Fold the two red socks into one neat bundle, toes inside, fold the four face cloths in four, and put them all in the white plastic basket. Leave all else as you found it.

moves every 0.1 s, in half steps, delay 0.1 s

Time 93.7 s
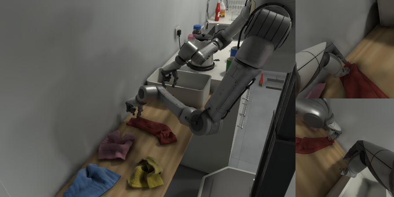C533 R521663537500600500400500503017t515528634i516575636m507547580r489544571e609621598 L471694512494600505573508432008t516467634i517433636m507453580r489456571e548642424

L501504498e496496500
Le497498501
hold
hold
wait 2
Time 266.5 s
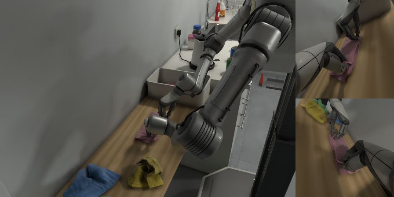C533 R513697507484599493411483458001t517543635i525559636m507562638r489552631e595624588 L496697471496598517522518404000t518453633i523436636m506437636r489444631e529608368

Rt498492499i500508499m499506498r500513501 Lt498510501i501498499m500495499r500492499
Rt498488500i500511499m500508498r500516500 L503498499t497516501i500493499m500492499r500488500
Rt498487500i500511499m500508498 Lt497517502i500492500m501493500r500490500
R502498501t499492500i500506500m500505499r500507499 Lt498511501
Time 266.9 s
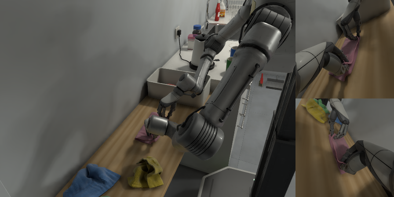C533 R514697507484599493411483458013t516537634i525565635m506567636r489564632e595624588 L496697471496598517522518404011t517461633i525434635m506433635r489436631e529608368

Rt500498500i500502500m500501500 Lt499504500i500499500m500499500
Lt500499500
Ri500499500 Lt500499500i500501500
hold
R504498502 L503498499
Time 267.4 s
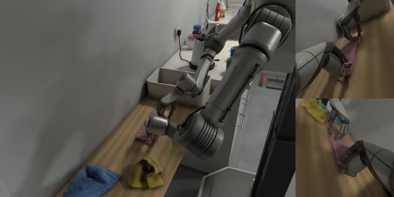C533 R514697507484599493411483458024t515531634i525571635m507571635r489571631e595624588 L496697471496598517522518404024t515470634i525429635m506429635r489429631e530608368

R507498504 L505496496
R513496505 L505496491
R517496507 L506496485
R520494509 L506496481
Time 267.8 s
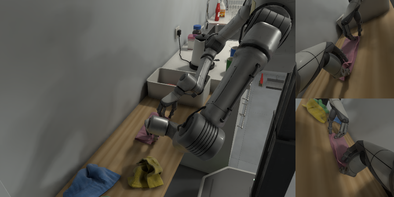C533 R515697508484599493411483458024t515531634i525571635m507571635r489571631e596624589 L496697469496598517522518404024t515470634i525429635m506429635r489429631e530607366

R526494512 L508494477
R527492513 L510490474
R529486514e515490522 L510484474
R526476514e511484526 L507476474
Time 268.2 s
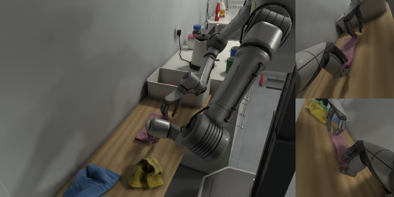C533 R521695511484598493411483458024t515531634i525571635m507571635r489571631e600623593 L497695463495598517522518404024t515470634i525429635m506429635r489429631e532604362

R523466513e506478526 L508466477
R520454509e501474528 L506454481
R517446507e494470527 L506446485
R511454506e492474523 L505454491
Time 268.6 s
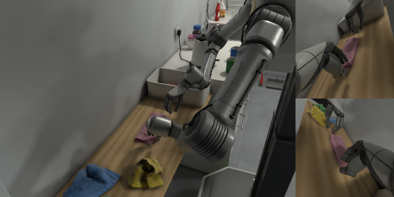C533 R525687513484598493411483458024t515531634i525571635m507571635r489571631e601618598 L498687459495598517522518404024t515470634i525429635m506429635r489429631e532597357

R505474503e493484512 L504474497
Re496496503
hold
hold
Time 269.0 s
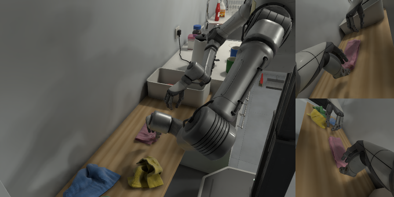C533 R525684513484599493411483458024t515531634i525571635m507571635r489571631e601616600 L498683459495598517522518404024t515470634i525429635m506429635r489429631e532594355

hold
R497498496500496500500t500498500i500502500m500502500r500503500 L503492495
R489494492500490500500 L504484489
R480492487501484498500t499495500i500505500m500506500r500505500 L502476480500496500500
R474492481502478496500t500498500i500502500m500502500r500501500 L502470476t500502500i500497500m500498500r500497500
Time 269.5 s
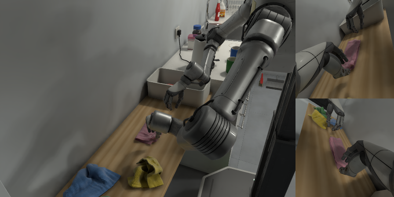C533 R523683512485599492413483454027t515529634i525572635m507572635r489574631e596614600 L498682457495598517522518404024t515470634i525429635m506429635r489429631e533592353

R469492478502474496500t499496500i500504500m500504500r500504500 L502466471500494500500t499504500i500496500m500496500r500496500
R467492477502472496500t500499500i500501500m500501500r500501500 L501464469500494500500
R468494475502472496500t499495500i500505500m500504500r500505500 L503468470500494500500m500498500
R468496475503474495500t499493500i500507500m500507500r500507500 L503470470501494498500
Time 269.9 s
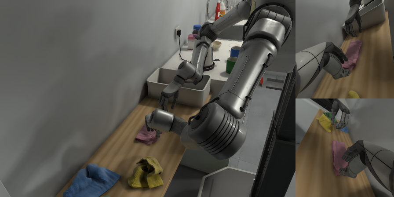C533 R516682507489599492423486438035t514526634i525576635m507576635r489577631e582605598 L498675451495598517526518405031t515473634i525426635m506425635r489425631e536585348

R468498475503474495500t498490500i500510500m500509500r500509500e417442473 L503472470500494500500
R466498475502472496500t499493500i500507500m500507500e418440466 L502474471500494500500
R464502474504470497500 L504478472500494500500
R461508472505470496500 L504480472500494500500
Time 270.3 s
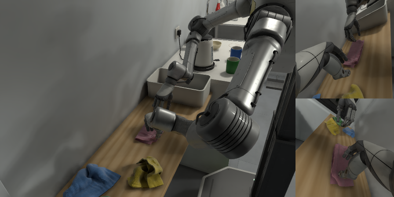C533 R509682501494599492437490423053t513516634i525586635m507585635r489586631e565593591 L498670444495598517531518406032t515474634i525425635m506425635r489425631e540580343

R462516470506470497500r500501500 L504482472500492500500
R464520471505472498500 L502482471500492500500
R466522475504476497500 L503484474500494500500
R470524479504480497500 L504484480500494500500
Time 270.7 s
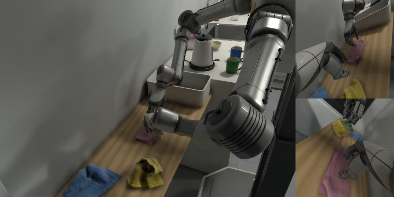C533 R501687495498600495454494411054t513516634i525586635m507586635r489587631e550584576 L498666438494598517535518408032t515474634i525425635m506425635r489425631e544576340

R479528484503486499500 L501488485
R490530490 L500492488
R496534495 L500492491
R499534497 L503494495
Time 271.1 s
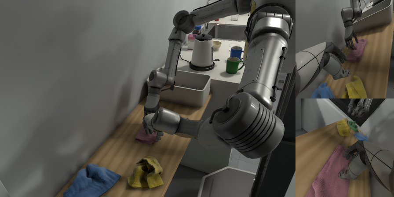C533 R496693492499600496462496408054t513516634i525586635m507586635r489587631e546585566 L497664435494598516537518409032t515474634i525425635m506425635r489425631e546573338

R501530498 L503496499
R503522499 L501496498
R502512501
hold
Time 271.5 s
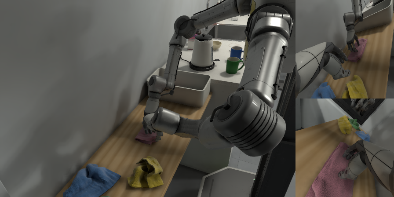C533 R496699491499600496461496408055t513515634i525586635m507586635r489587631e547589564 L497663434494598516537518409032t515474634i525425635m506425635r489425631e546572338

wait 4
Rm500501501
Rt500502500i500499501m500499501r500498500
Rt500505500i500498500m500499500r500495500
Rt501514498i500493499m500496499r500494500
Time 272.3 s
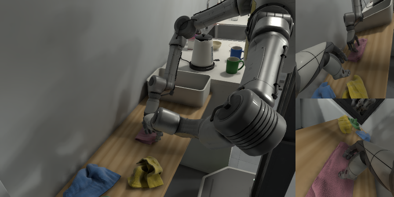C533 R496699492499600497461496408054t513515634i525586636m507585636r489586631e547589564 L497663434494598516537518409032t515474634i525425635m506425635r489425631e546572338

Rt502523496i499488498m500494498r500495500
Rt502527495i499486498m500492499r500496500
Rt501522495i499487498m500491499r500495500
R504502500t499508498i500492499r500494500
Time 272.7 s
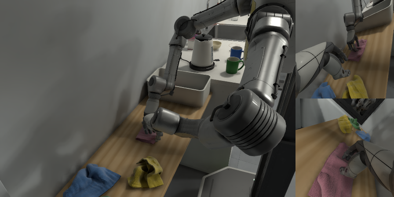C533 R496699492499600496461496408022t517538631i524574634m507579634r489579631e547589564 L497664434494598516537518409032t515474634i525425635m506425635r489425631e546572338

Rt498499501i500497500m500495500r500493500
R504502502t498494503i500500501r500494500
Rt498493503i500501501m500498501r500495500
R504504502t498493502r500496500
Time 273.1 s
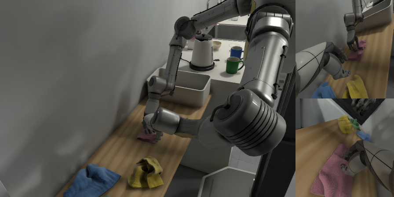C533 R496699491499600496461496408016t517540631i524569634m507574634r489572631e547590564 L497663434494598516537518409032t515474634i525425635m506425635r489425631e546572338

Rt498494502m500498501r500497500
Ri501501501r500498500
Rt498493502i501503501m500500501r500501500
Rt498489502i501506501m500503500r500507500
Rt498487502i500508501m500505500r500510500
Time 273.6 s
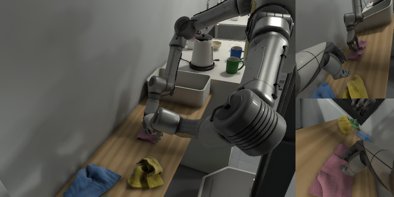C533 R495699491499600496461496408020t516536633i525571635m507573635r489570631e547590563 L497663434494598516537518409032t515474634i525425635m506425635r489425631e546572338

R504504505t498487502i500508501m500505501
Rt498487502i500507501m500505501
Rt498488501
Rt498488501i501504500m500503500
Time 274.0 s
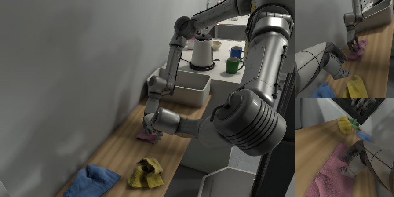C533 R496699491499600496461496408034t515527634i525578636m507578635r489578631e547589564 L497663434494598516537518409032t515474634i525425635m506425635r489425631e546572338

R504504505t499495501i500499500m500499500r500498500
Rt500503500i500497500r500495500
Rt501513498i499492499m500496499r500495500
Rt502521494i499488497m500494498 L504498502
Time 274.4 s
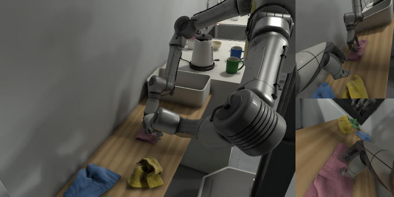C533 R496699492499600496461496408033t515527634i525576635m507577635r489574631e547589564 L497663434494598516537518409032t515474634i525425635m506425635r489425631e546572338

R504502502t502526492i499486496m500492498r500498500
Rt502522492i499488496m500493498r500498500
R504502500t500512496i499492498r500497500
R504502500t499506499i500494499m500497500r500497500
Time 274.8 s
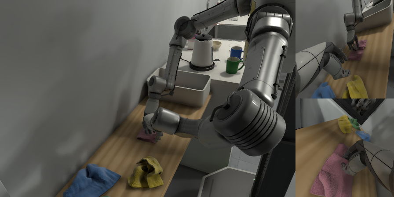C533 R496699492499600496461496408008t518545629i524567633m507571633r489571631e547590564 L497664434494598516537518409032t515474634i525425635m506425635r489425631e546573338

Rt499502500i500497500r500497500
Rt498499501i500498500m500499501r500497500
R504504502t498496502i500499501r500497500
Rt498495503i500500501
Rt498495502m500500501r500498500
hold
Rt499498501m500499501r500498500
